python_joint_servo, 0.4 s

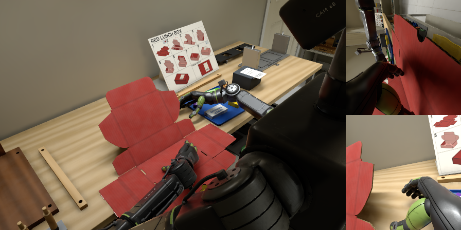R joints 26 25 -3 68 87 -54 -8, 601 -223 846, 12 85 -51, 98 -4 17, 70, tips 15 4 125, 21 89 125, 4 89 125, -13 90 122, -27 92 108. L joints 42 36 -82 119 -1 -42 -8, 423 -9 817, 79 -5 -60, 5 100 -2, 96, tips 16 12 123, 21 -98 126, 4 -106 125, -13 -107 122, -28 -104 102. Torso joints 402. Base. Camera -58 435 1482, 61 -54 -58, -68 -73 -3
right.servo_j([0.455, 0.429, -0.047, 1.187, 1.523, -0.949, -0.141])
right.gripper.move(0.070)
right.move_thumb(0.015, 0.004, 0.125)
right.move_index(0.021, 0.089, 0.125)
right.move_middle(0.004, 0.089, 0.125)
right.move_ring(-0.013, 0.090, 0.122)
right.move_little(-0.027, 0.092, 0.108)
left.servo_j([0.726, 0.636, -1.438, 2.083, -0.021, -0.738, -0.147])
left.gripper.move(0.096)
left.move_thumb(0.016, 0.012, 0.123)
left.move_index(0.021, -0.098, 0.126)
left.move_middle(0.004, -0.106, 0.125)
left.move_ring(-0.013, -0.107, 0.122)
left.move_little(-0.028, -0.104, 0.102)
torso.move(0.402)
base.move(0.000, 0.000, 0.000)

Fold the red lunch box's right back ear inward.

right.servo_j([0.448, 0.400, -0.096, 1.250, 1.452, -0.915, -0.040])
right.move_middle(0.004, 0.090, 0.125)
right.move_little(-0.027, 0.091, 0.109)
left.servo_j([0.739, 0.626, -1.462, 2.070, 0.005, -0.766, -0.167])
left.move_thumb(0.016, 0.011, 0.123)
left.move_index(0.031, -0.095, 0.127)
